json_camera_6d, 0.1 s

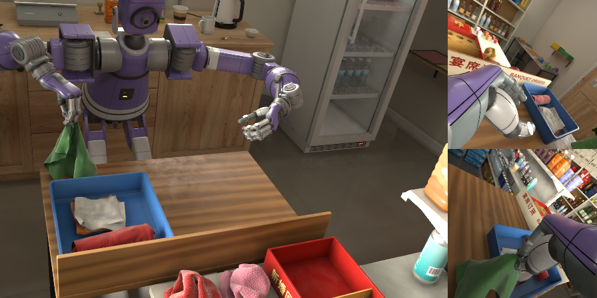R -445 -87 1345, -3 92 38, 97 13 -23, 0, tips 14 39 125, 21 51 126, 4 51 127, -13 47 121. L 65 -75 1466, -95 30 -5, -22 -54 81, 40, tips 15 -19 124, 21 -75 126, 4 -74 126, -12 -75 122. Base. Camera 927, 16 -84 -52
{"right": {"position": [-0.445, -0.087, 1.345], "rotation": [0.258, -0.359, 0.897, 0.966, 0.129, -0.226], "gripper": 0.000, "thumb": [0.014, 0.039, 0.125], "index": [0.021, 0.051, 0.126], "middle": [0.004, 0.051, 0.127], "ring": [-0.013, 0.047, 0.121]}, "left": {"position": [0.065, -0.075, 1.466], "rotation": [-0.214, -0.785, -0.581, -0.216, -0.542, 0.812], "gripper": 0.040, "thumb": [0.015, -0.019, 0.124], "index": [0.021, -0.075, 0.126], "middle": [0.004, -0.074, 0.126], "ring": [-0.012, -0.075, 0.122]}, "base": [0.000, 0.000, 0.000]}

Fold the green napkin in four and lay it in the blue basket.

{"right": {"position": [-0.427, -0.117, 1.333], "rotation": [0.258, -0.351, 0.900, 0.964, 0.153, -0.216], "gripper": 0.001, "thumb": [0.017, 0.060, 0.117], "index": [0.020, 0.038, 0.121], "middle": [0.005, 0.042, 0.123], "ring": [-0.013, 0.047, 0.121]}, "left": {"position": [0.065, -0.075, 1.466], "rotation": [-0.214, -0.785, -0.581, -0.216, -0.542, 0.812], "gripper": 0.040, "thumb": [0.015, -0.020, 0.124], "index": [0.021, -0.074, 0.125], "middle": [0.004, -0.074, 0.126], "ring": [-0.012, -0.075, 0.122]}, "base": [0.000, 0.000, 0.000]}
